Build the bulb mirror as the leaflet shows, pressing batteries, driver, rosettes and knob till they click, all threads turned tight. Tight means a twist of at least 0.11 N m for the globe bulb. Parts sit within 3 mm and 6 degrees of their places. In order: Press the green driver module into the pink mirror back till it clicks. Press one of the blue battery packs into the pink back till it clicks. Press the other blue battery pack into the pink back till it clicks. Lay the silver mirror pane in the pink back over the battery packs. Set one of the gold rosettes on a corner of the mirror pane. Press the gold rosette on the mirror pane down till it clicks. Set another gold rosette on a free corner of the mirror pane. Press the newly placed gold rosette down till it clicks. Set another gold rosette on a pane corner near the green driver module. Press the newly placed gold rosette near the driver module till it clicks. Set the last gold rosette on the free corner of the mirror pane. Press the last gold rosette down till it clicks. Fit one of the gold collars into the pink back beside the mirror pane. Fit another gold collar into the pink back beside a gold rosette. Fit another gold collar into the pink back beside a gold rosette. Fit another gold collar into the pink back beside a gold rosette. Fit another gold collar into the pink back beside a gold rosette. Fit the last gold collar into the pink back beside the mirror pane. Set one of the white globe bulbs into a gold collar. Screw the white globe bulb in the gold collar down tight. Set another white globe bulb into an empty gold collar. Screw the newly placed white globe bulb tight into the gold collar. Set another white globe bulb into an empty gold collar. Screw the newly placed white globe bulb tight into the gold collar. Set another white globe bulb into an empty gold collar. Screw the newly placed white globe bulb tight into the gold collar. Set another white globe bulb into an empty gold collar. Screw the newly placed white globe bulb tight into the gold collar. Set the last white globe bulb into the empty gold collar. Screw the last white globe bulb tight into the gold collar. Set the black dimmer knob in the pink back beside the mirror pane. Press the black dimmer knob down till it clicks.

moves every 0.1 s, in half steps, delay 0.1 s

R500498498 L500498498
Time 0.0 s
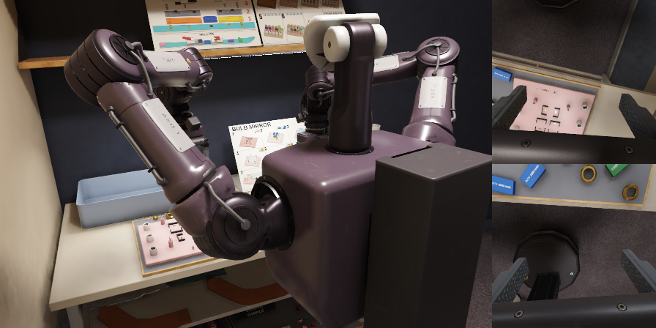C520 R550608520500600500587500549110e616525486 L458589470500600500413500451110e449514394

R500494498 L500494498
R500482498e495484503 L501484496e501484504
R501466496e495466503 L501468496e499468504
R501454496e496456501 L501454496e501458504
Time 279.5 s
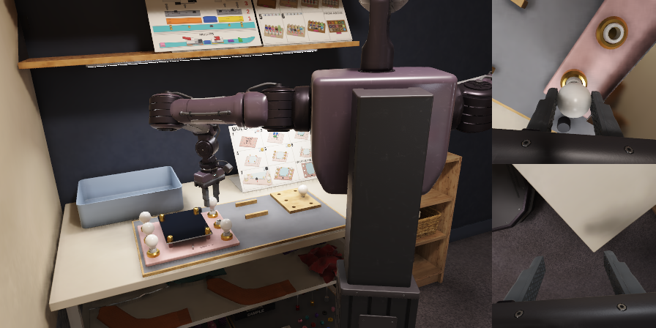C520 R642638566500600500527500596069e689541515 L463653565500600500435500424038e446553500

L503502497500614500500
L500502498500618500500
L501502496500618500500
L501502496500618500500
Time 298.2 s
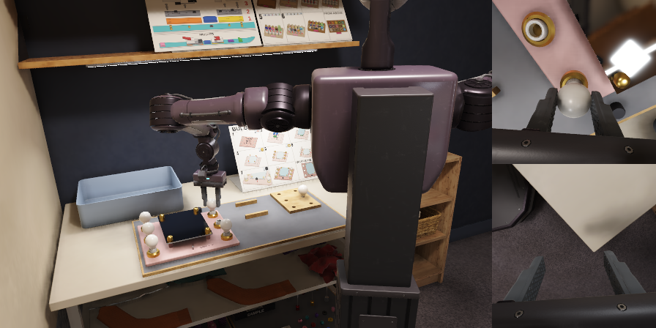C520 R642638566500600500527500596069e689540516 L463655565500600501407500536038e447554500

L500500498500618502500
L500500498500616502500
L500500498500616500500
L500502498500618500500
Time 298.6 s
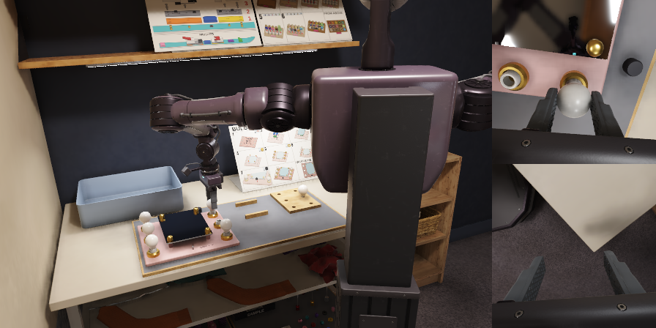C520 R642638566500600500527500596069e689540516 L463655565500600500470500595038e447554500

L500502498500618500500
L500502498500616500500
L500502498500616500500
L500502498500618500500
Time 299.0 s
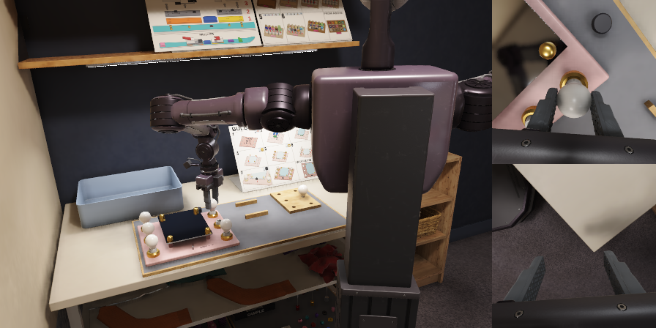C520 R642638566500600500527500596069e689540516 L463655565500600500556500583038e447555500

L500502498502618500500
L500502498502616500500
L500504498500616502500
L500504498500618502500
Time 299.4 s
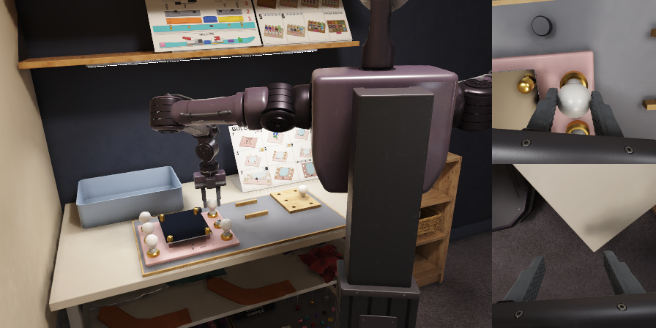C520 R642638566500600500527500596069e689540516 L463655565500600500600500509038e447554500

L502502498500618500508
L502502500500620500500
L502502500500622500500
L502502498500612500508
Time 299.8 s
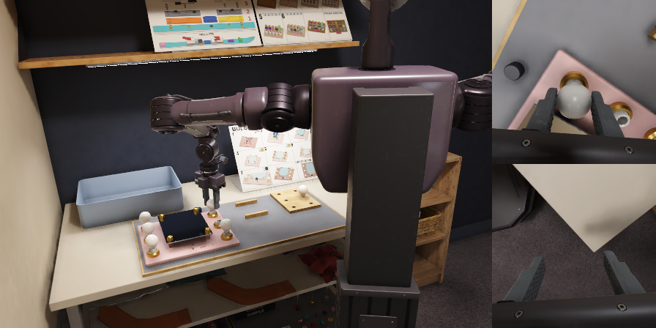C520 R642638566500600500527500596069e689540516 L463655565500600500569500428038e447555500

L500500498500570500508
L500500498500526500500
L502500498500506500508
hold
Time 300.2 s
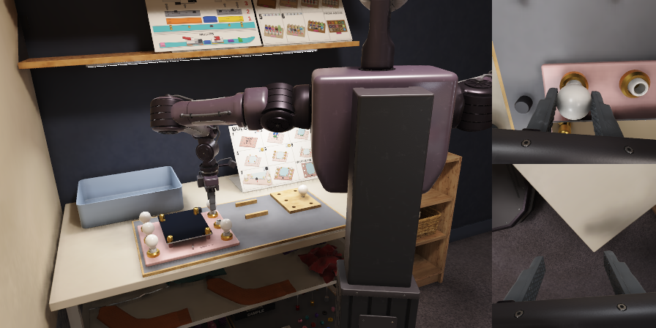C520 R642638566500600500527500596069e689540516 L463656565500600500523500403038e447555500

hold
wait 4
L502498498502498500510
L502498498502498500509
hold
